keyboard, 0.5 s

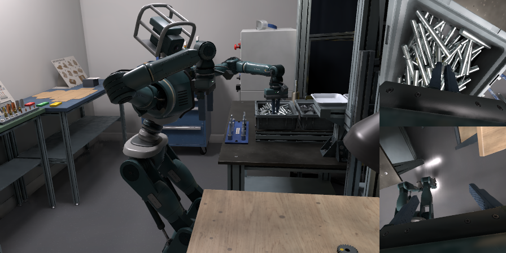R 45 311 1136, 0 100 0, -27 0 -96, 110. L 421 476 1691, -1 100 -4, -100 -1 -2, 8. Base. Camera 1410, -1 30 95, 100 4 0

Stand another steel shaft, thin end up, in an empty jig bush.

L> a38 r75 w1 i8 q1 x8
